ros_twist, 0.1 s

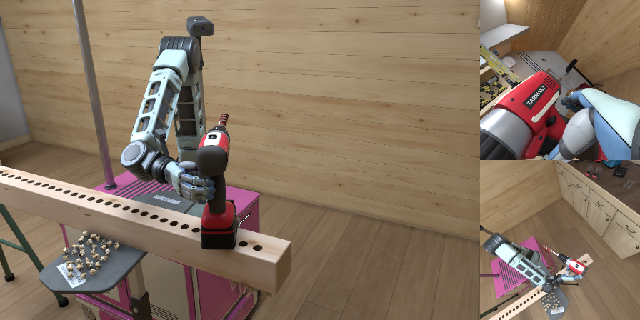R 647 -499 1087, 89 46 0, 46 -89 -1, 81, tips 13 -11 102, 18 92 102, 4 93 103, -11 95 100, -24 92 83. Camera 1095 -1138 1446, -47 79 -39, 87 50 -4

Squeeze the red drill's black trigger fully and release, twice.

twist: {linear: {x: 0.000, y: 0.000, z: 0.000}, angular: {x: 0.00, y: 0.00, z: 0.00}}
gripper: {position: 0.055}
thumb: {thumb_x: 0.010, thumb_y: 0.139, thumb_z: -0.001}
index: {index_x: -0.009, index_y: -0.084, index_z: 0.014}
middle: {middle_x: 0.003, middle_y: -0.061, middle_z: 0.010}
ring: {ring_x: 0.000, ring_y: -0.015, ring_z: -0.001}
little: {little_x: 0.010, little_y: -0.014, little_z: 0.011}
